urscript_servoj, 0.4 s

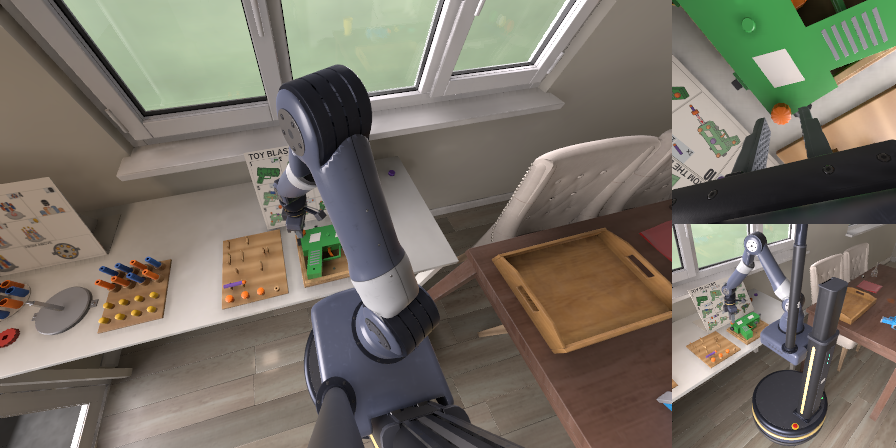R joints -25 43 101 0 36 132, 426 167 839, 1 0 -100, -95 30 -1, 34. Torso joints 508. Base. Head -13 58. Camera 8 138 1519, 52 -12 -85, -23 -97 0
servoj([-0.4283, 0.7423, 1.7630, -0.0057, 0.6268, 2.3069])
rq_move(177)
set_torso([0.508])
set_base([0.000, 0.000, 0.0000])
set_head([-0.2284, 1.0116])

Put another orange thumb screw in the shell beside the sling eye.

servoj([-0.6521, 0.6897, 1.8090, -0.0014, 0.6331, 1.7370])
rq_move(172)
set_base([0.000, 0.000, 0.0001])
